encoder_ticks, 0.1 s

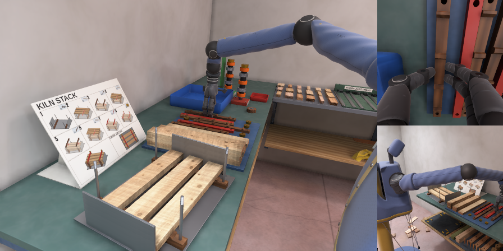R joints 110 42 -130 69 -70 23 9, 910 -537 884, 0 0 -100, -28 96 0, 19, tips 0 -23 176, 15 19 178, -15 19 178. Torso joints 622. Base. Camera 193 617 1372, 55 -74 -39, -79 -61 5
3302,2526,568,2828,1247,2311,2151,19,0,-23,176,15,19,178,-15,19,178,622,0,0,2048

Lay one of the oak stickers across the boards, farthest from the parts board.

3307,2527,570,2833,1241,2312,2153,3,0,-1,167,15,2,172,-15,4,172,622,0,0,2048
